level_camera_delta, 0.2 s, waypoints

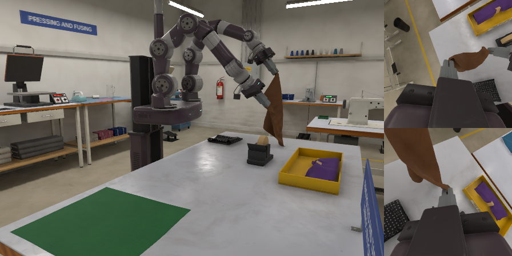R 341 119 1222, 70 71 10, 48 -36 -80, 2. L 413 -28 1361, 52 79 -32, -82 36 -44, 2. Base. Camera 1195, 0 19 98, 100 0 0

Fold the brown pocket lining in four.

R465451486471481515498 L469512526510528496499 B500500500
